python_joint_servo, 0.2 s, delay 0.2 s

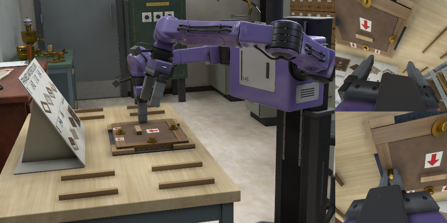R joints 83 38 101 95 -54 -120 -64, 524 -141 38, 1 0 -100, 32 95 0, 14. L joints 114 25 78 81 71 94 16, 599 74 157, 31 -6 -95, 19 98 0, 94. Torso joints 629. Camera 1196 1277 463, -46 -85 -25, -87 49 -4
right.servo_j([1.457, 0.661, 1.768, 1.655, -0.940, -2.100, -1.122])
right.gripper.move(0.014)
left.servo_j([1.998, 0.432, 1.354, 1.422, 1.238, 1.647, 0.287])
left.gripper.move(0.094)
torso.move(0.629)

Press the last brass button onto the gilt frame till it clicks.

right.servo_j([1.468, 0.662, 1.771, 1.656, -0.909, -2.124, -1.107])
right.gripper.move(0.000)
left.servo_j([2.001, 0.430, 1.355, 1.420, 1.239, 1.650, 0.284])
torso.move(0.627)
